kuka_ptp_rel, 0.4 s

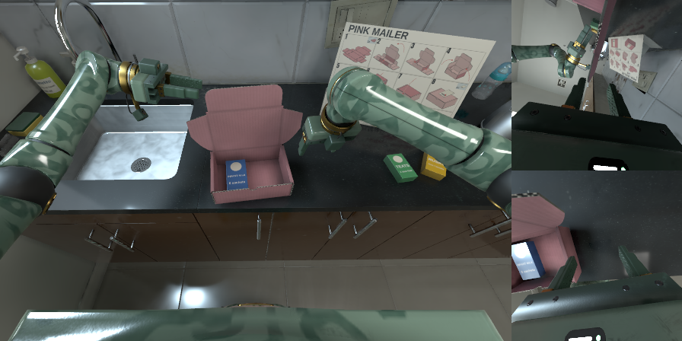R joints 65 37 -65 105 94 -113 89, 501 -165 980, 24 3 -97, 13 -99 0, 77. L joints 58 30 -33 62 152 -98 142, 573 142 1112, -1 -99 -17, 99 2 -14, 40. Torso joints 379. Base. Head 0 54. Camera 125 0 1405, 58 0 -81, 0 -100 0

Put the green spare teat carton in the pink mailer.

R: PTP_REL {A1 -3.99, A2 13.50, A3 6.28, A4 -1.01, A5 0.66, A6 7.29, A7 -17.28}
